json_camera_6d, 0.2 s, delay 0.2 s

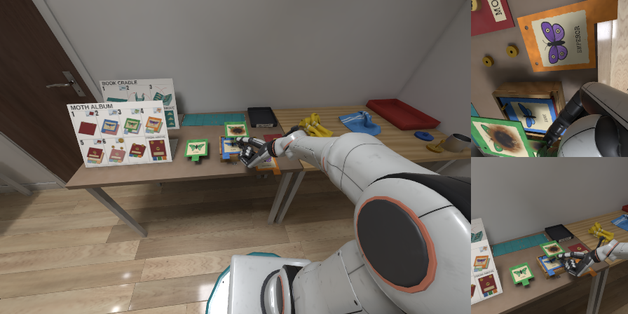R 16 -70 735, -77 -46 45, -1 71 70, 0, tips 22 57 176, 23 76 178, 9 64 89, -14 61 80, -31 59 72. Base. Camera 594, 0 -71 -70
{"arm": {"position": [0.016, -0.070, 0.735], "rotation": [0.644, -0.532, 0.550, -0.012, 0.712, 0.702], "gripper": 0.000, "thumb": [0.022, 0.057, 0.176], "index": [0.023, 0.076, 0.178], "middle": [0.009, 0.064, 0.089], "ring": [-0.014, 0.061, 0.080], "little": [-0.031, 0.059, 0.072]}, "base": [0.000, 0.000, 0.000]}

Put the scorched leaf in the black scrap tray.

{"arm": {"position": [0.070, -0.131, 0.793], "rotation": [0.648, -0.498, 0.577, 0.007, 0.761, 0.649], "gripper": 0.000, "thumb": [0.022, 0.070, 0.172], "index": [0.025, 0.063, 0.174], "middle": [0.009, 0.064, 0.089], "ring": [-0.014, 0.061, 0.079], "little": [-0.030, 0.059, 0.073]}, "base": [0.000, 0.000, 0.000]}
